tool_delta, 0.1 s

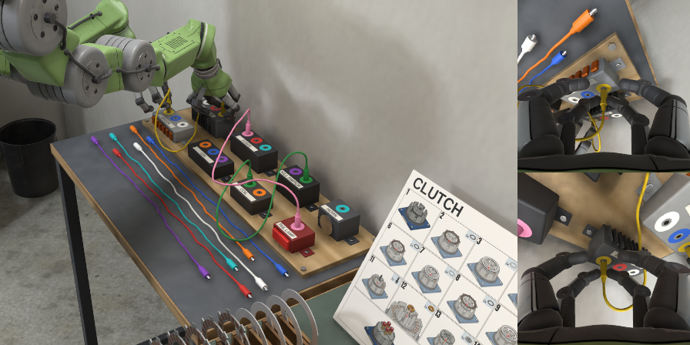R -91 823 1644, 16 90 41, -93 0 37, 36, tips 18 -26 131, 18 26 130, -18 11 143, -18 -12 143. L -246 839 1704, 42 91 -5, 9 1 100, 36, tips 18 26 131, 18 -26 130, -18 -11 144, -18 11 144. Base. Camera 904, 0 52 85, 100 -1 0

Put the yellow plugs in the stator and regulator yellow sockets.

R504500506500501500500t500501499i500500501m499490496r500508497 L504498507501501500501t500500500i500500500m500513494r500487494 B500500500
